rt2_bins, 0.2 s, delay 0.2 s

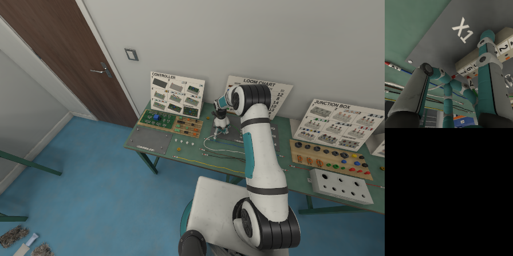R 597 129 884, -13 -23 -97, -12 -96 24, 4, tips 0 -9 133, 95 -31 143, 4 10 134, -7 8 132, -89 -29 145. Base. Camera 11 206 1760, 53 14 -83, 25 -97 0

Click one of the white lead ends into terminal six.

0 131 129 130 123 125 131 255 128 128 128 128 128 128 128 128 128 128 128 128 128 128 128 128 128 128
